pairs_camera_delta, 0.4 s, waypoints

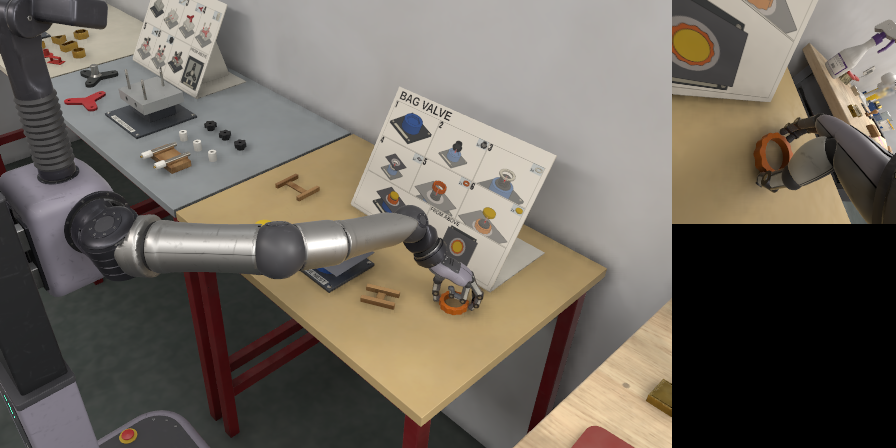R 233 150 1313, 1 81 59, 96 16 -22, 58, tips 13 7 105, 20 79 106, 5 75 105, -8 34 54. Base. Camera 1766, -1 -81 -59

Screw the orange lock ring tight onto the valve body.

position x=+0 y=+0 z=+0 rotation rx=+0.0 ry=-0.3 rz=-0.4 grip=+9 thumb thumb_x=+0 thumb_y=-6 thumb_z=-1 index index_x=+0 index_y=-1 index_z=-1 middle middle_x=+0 middle_y=+1 middle_z=+0 ring ring_x=+0 ring_y=+0 ring_z=+2 | base forward=+0 left=-1 turn_left=+0.0
